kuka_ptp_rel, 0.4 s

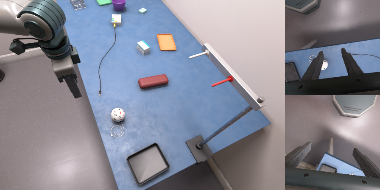R joints 107 48 -86 124 -71 98 -103, 473 -223 219, 0 0 -100, 0 100 0, 128. L joints 103 21 -91 75 100 -96 34, 699 114 201, 0 0 -100, 34 94 0, 54. Torso joints 635. Camera 613 -263 689, 42 34 -84, 72 -69 7

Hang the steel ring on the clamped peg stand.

R: PTP_REL {A1 0.08, A2 -0.01, A3 0.04, A4 -0.05, A5 0.09, A6 0.06, A7 -0.02}
L: PTP_REL {A1 -2.76, A2 -10.25, A3 -0.61, A4 -8.97, A5 -1.82, A6 2.30, A7 -14.73}
L: GRIP(27.3)
SET_torso({t1 -0.9})
